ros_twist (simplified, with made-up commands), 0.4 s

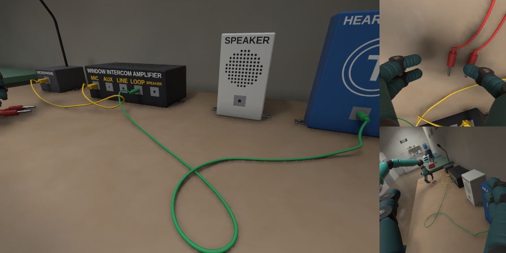R 482 -215 343, 19 98 -7, 94 -20 -29, 126, tips 0 -75 146, 12 74 147, -12 74 147. L 404 625 46, 10 -8 -99, 65 76 0, 59, tips 0 38 137, 12 -38 138, -12 -38 138. Base. Head 23 24. Camera 187 36 169, 84 35 -41, 39 -92 0

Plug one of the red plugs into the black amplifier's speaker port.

right_twist: {linear: {x: 0.000, y: 0.000, z: 0.000}, angular: {x: 0.00, y: 0.00, z: 0.00}}
right_gripper: {position: 0.126}
right_thumb: {thumb_x: 0.000, thumb_y: 0.000, thumb_z: 0.000}
right_index: {index_x: 0.000, index_y: 0.000, index_z: 0.000}
right_middle: {middle_x: 0.000, middle_y: 0.000, middle_z: 0.000}
left_twist: {linear: {x: -0.005, y: -0.002, z: -0.051}, angular: {x: -0.01, y: 0.03, z: -0.10}}
left_gripper: {position: 0.059}
left_thumb: {thumb_x: 0.000, thumb_y: 0.000, thumb_z: 0.000}
left_index: {index_x: 0.000, index_y: 0.000, index_z: 0.000}
left_middle: {middle_x: 0.000, middle_y: 0.000, middle_z: 0.000}
cmd_vel: {linear: {x: 0.000, y: 0.000}, angular: {z: 0.000}}
head: {pan: 0.00, tilt: 0.00}
